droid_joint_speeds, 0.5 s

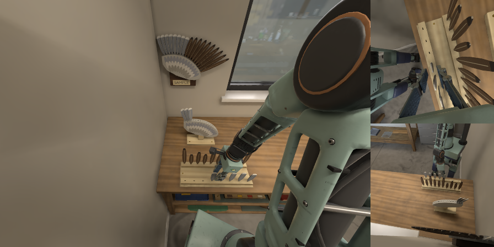R joints -28 19 -13 141 33 27 -128, 300 125 114, -7 16 -99, 92 39 -1, 30. Torso joints 424. Base. Head 24 45. Camera -5 168 736, 65 29 -71, 41 -91 0

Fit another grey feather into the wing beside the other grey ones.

[0.00, 0.01, 0.00, 0.00, 0.00, 0.00, 0.00, 1.00, 0.000, 0.000, 0.000, 0.000, 0.00, 0.00]
